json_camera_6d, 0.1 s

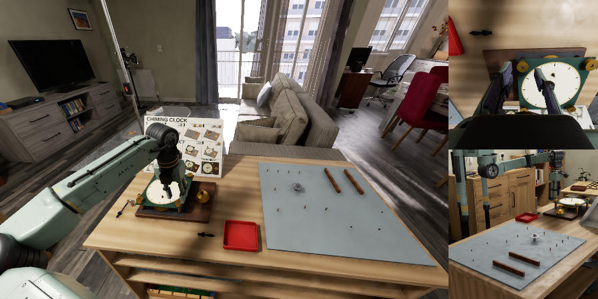R -175 166 611, 0 83 56, -99 -7 11, 42. Base. Camera 606, 0 -83 -56
{"arm": {"position": [-0.175, 0.166, 0.611], "rotation": [-0.130, 0.555, -0.822, -0.992, -0.072, 0.108], "gripper": 0.042}, "base": [0.000, 0.000, 0.000]}

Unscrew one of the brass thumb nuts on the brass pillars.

{"arm": {"position": [-0.175, 0.176, 0.617], "rotation": [-0.236, 0.544, -0.805, -0.972, -0.131, 0.196], "gripper": 0.042}, "base": [0.000, 0.000, 0.000]}
